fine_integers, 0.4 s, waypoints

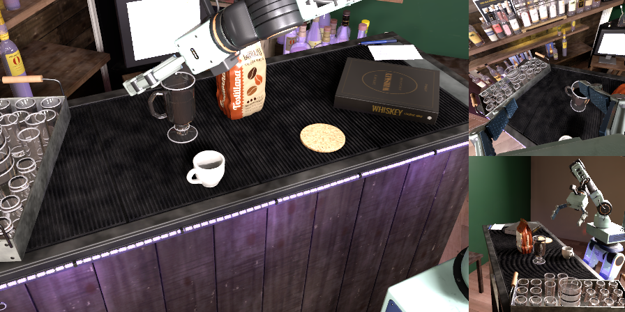R 554 351 251, 70 43 -57, 54 -84 4, 138. Camera -202 554 687, 70 -33 -64, -43 -90 -1
55389,35050,25059,-24858,-7591,-13109,13800

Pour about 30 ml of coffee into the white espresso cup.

60900,31025,21939,-26755,-8466,-9226,13800
